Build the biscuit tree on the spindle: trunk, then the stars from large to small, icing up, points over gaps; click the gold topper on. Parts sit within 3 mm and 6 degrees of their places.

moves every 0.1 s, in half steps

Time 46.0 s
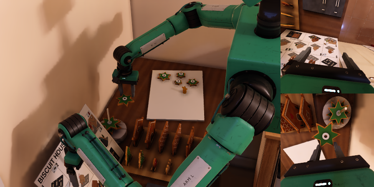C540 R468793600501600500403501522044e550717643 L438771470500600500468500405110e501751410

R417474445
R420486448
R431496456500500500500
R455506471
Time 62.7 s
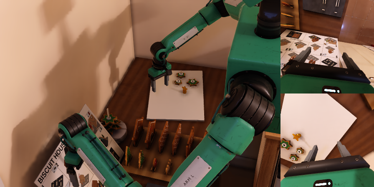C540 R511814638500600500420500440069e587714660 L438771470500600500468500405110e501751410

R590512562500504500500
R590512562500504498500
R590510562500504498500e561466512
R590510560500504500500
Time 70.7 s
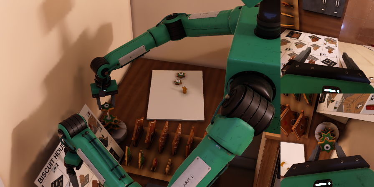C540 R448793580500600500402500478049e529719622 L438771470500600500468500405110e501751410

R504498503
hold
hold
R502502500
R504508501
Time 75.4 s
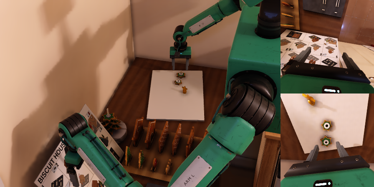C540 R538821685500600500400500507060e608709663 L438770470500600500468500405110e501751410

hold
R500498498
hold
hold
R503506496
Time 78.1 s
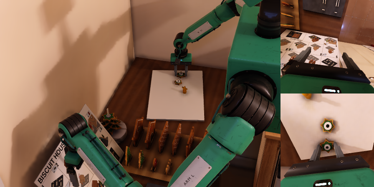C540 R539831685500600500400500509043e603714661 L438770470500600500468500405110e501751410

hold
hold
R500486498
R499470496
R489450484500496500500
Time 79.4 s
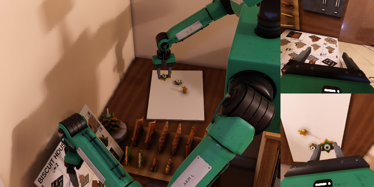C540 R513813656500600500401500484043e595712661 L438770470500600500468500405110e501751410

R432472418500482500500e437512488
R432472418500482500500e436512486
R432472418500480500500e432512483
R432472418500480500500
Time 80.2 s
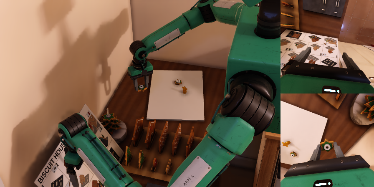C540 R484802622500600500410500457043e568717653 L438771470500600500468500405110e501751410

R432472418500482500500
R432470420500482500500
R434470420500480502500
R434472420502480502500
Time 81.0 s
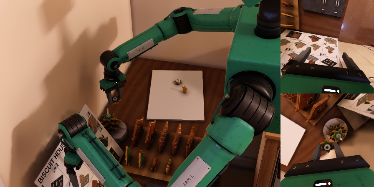C540 R455791589500600500424500435043e537717632 L438771470500600500468500405110e501751410

R445486435500490500500
R466500455500494500500
R482510476
R495510493
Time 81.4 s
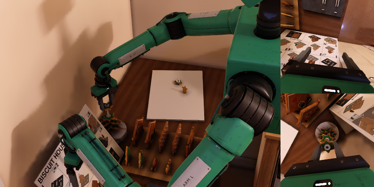C540 R448792580500600500426500432043e529718622 L438771469500600500468500405110e501751410

hold
hold
hold
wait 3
R504498503
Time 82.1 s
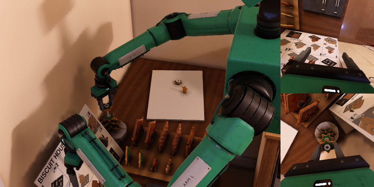C540 R448793580500600500426500432043e528718622 L438771470500600500468500405110e501751410

hold
hold
hold
R504504501
R504510501
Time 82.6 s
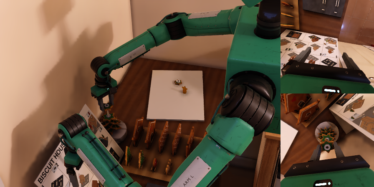C540 R448793580500600500426500432043e529718622 L438771470500600500468500405110e501751410

R504518499
R502522498
R502536500
R502546500
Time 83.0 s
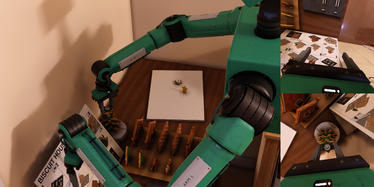C540 R448797580500600500426500432043e529720620 L438771470500600500468500405110e501751410

R502540500
R502526500500500502514
R502510500
hold
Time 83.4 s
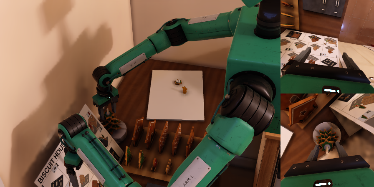C540 R448805580500600500426500432057e529723618 L438771470500600500468500405110e501751410

R502498500
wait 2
R504486501
R501472504
R483460523
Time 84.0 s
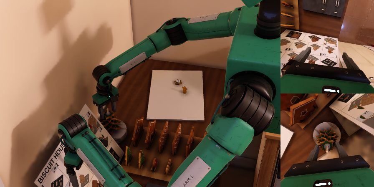C540 R448803581499600500426499432057e529722619 L438771470500600500468500405110e501751410

R475462546
R499478567500506498500
R538498579500512500500
R568512580500514500500
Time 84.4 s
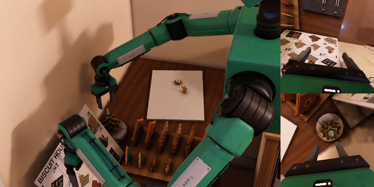C540 R447798593500600500424500435057e532719625 L438771469500600500468501405110e501751410

R581516577500516500500
R584518571500516500500
R584520571500516500500
R583520569500516500500
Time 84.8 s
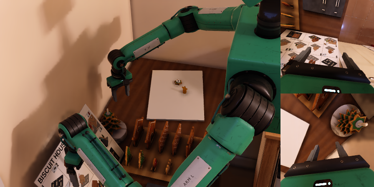C540 R464802608499600500417500445057e547720640 L438771470500600500468500405110e501751410

R583520569500516498500
R582518571500514500500
R582518571498514500497
R584518571498516500500
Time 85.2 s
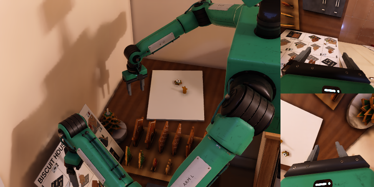C540 R481806623500600500411500454054e564719651 L438771470500600500468500405110e501751410

R583520569500516500500
R583520569500516500500
R583518569500516498500
R580518570500516498500
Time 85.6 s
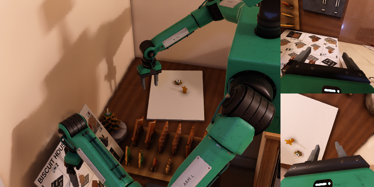C540 R498811638500600500406500465054e580716657 L438771470500600500468500405110e501751410

R580518570500516500500
R583518569500516500500
R583518569500514500500
R583518569500514500500
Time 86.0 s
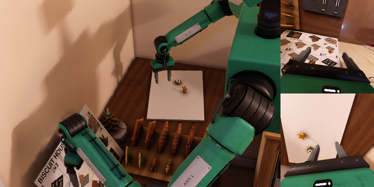C540 R515815653500600500403500475054e595713661 L438770470500600500468500405110e501751410

R581518568500516500500
R575518563500514500500
R567518556500512500500
R547516540500508500500
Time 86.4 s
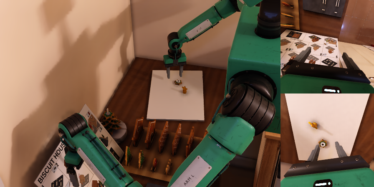C540 R531819667500600500401500485054e606709663 L438770470500600500468500405110e501751410

R528514522500504500500
R513508509
hold
hold
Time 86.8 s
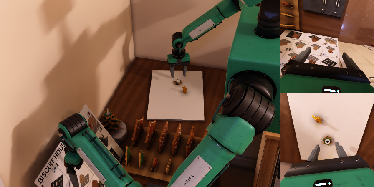C540 R534821670500600500401500487054e607709663 L438771470500600500468500405110e501751410

hold
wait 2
R499496496
hold
hold
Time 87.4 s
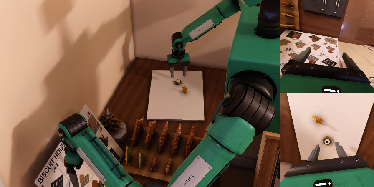C540 R534821669500600500401500487054e607709663 L438770470500600500468500405110e501751410

hold
R500508498
R500520498500502500500
R503536496e476518495
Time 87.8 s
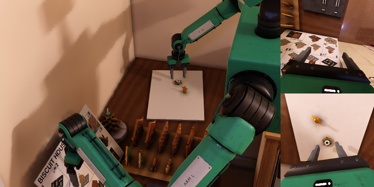C540 R534824669500600500401500488054e606710662 L438770470500600500468500405110e501751410

R500544498502502500494
R500536498
R502522498500500500494
R502508498
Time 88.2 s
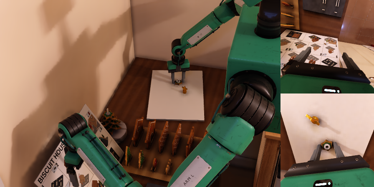C540 R534831670500600500401500488043e603714661 L438771470500600500468500405110e501751410

hold
hold
R500498498500500500494
hold
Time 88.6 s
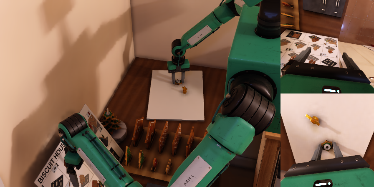C540 R534831669500600500401500488038e602714661 L438771470500600500468500405110e501751410

R500500498500500500494
hold
R502500498502500500494
hold
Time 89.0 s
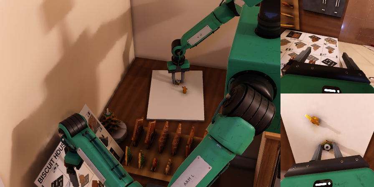C540 R534831669500600500401500488036e602714661 L438770470500600500468500405110e501751410

R502500498500500500500
hold
hold
R502488498
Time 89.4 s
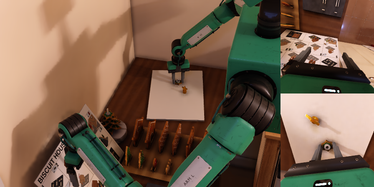C540 R534831669500600500401500488036e602714661 L438771470500600500468500405110e501751410

R499472496
R487452485
R473440470
R453446448500498500500
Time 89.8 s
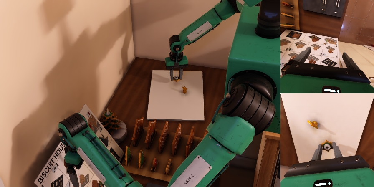C540 R530822665500600500401500488036e604711662 L438770470500600500468500405110e501751410

R437458433
R431468426500496498500
R429470425
R429470423500498500500
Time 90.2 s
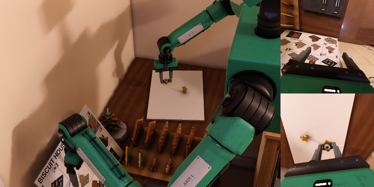C540 R515815650501600500401501486036e596713661 L438771470500600500468500405110e501751410

R429468423500498502500
R431468424500496502500
R431468424e428512482
R431468424500498500500
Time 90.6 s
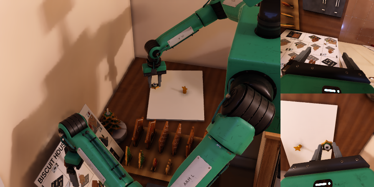C540 R500809635500600500401500484036e583716658 L438770470500600500468500405110e501751410

R429468425500498500500
R429470425500498500500
R429470423500496500500
R431468424
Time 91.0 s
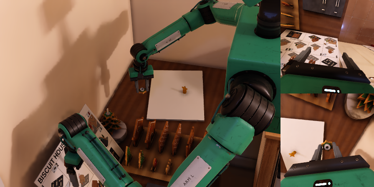C540 R485803619500600500402500482036e568718653 L438771470500600500468500405110e501751410

R431468426
R431468426500498500500
R431470424500496500500
R431468424
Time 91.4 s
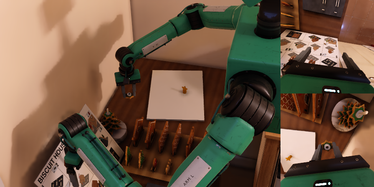C540 R470797603500600500402500480036e553720644 L438771470500600500468500405110e501751410

R431468426502498502500
R431468426502498502500
R431472426
R436478431500498500500
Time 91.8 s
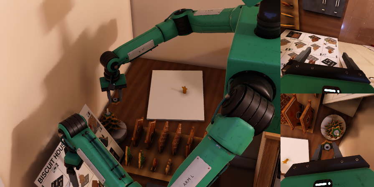C540 R455792588500600500402500479036e537719632 L438771470500600500468500405110e501751410

R445486438
R463500458500498502500
R482510478
R497510495
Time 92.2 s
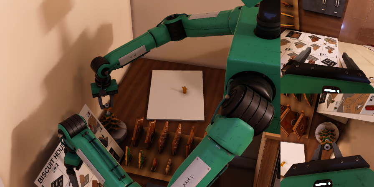C540 R448792580500600500402500478036e529719622 L438771470500600500468500405110e501751410

hold
hold
hold
hold
hold
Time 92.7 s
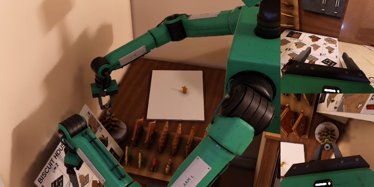C540 R448793580500600500402500478036e529720622 L438771470500600500468500405110e501751410

hold
R504498503
hold
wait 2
R502504500
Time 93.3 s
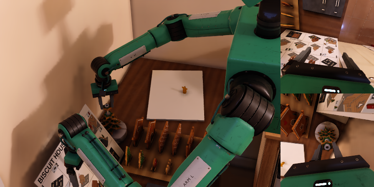C540 R448793580500600500402500478036e529720622 L438771470500600500468500405110e501751410

R502512500
R504524499
R504532499
R502536500
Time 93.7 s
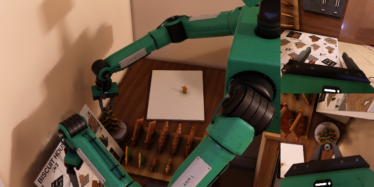C540 R448796580500600500402500478036e529722620 L438771470500600500468500405110e501751410

R502526500500500500514
R502512500
hold
R504498501
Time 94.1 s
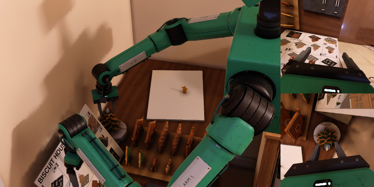C540 R448801580500600500402500478050e529723619 L438771470500600500468500405110e501751410

R504498501
hold
hold
R500488508
R502476521
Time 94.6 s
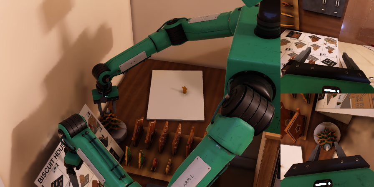C540 R448801581500600500402500478050e529723619 L438771470500600500468500405110e501751410

R516468544500496500500
R539470560500492500496
R566486568500488500500
R585506565500484500500
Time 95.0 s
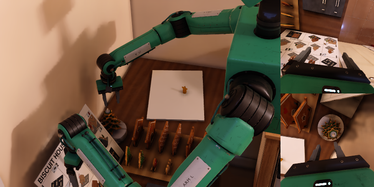C540 R455795591500600500404500473046e537720630 L438771470500600500468500405110e501751410

R596518563500482500500
R596518563500482500496
R596518561498482498500
R596520561498482498500
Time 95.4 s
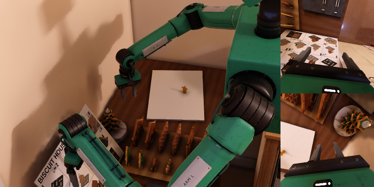C540 R474799605500600500408500461042e554719645 L438771470500600500468500405110e501751410

R596520561500482500500
R596520561500482500496
R594518561500482500500
R594518561500482498500
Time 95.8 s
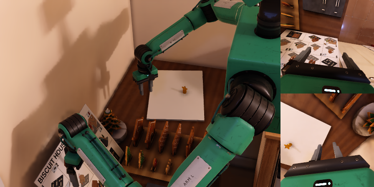C540 R491803616499600500413500450038e573716655 L438771470500600500468500405110e501751410

R594520561500482498500
R596520561500482500496
R596518561500482500500
R596518561500482500500
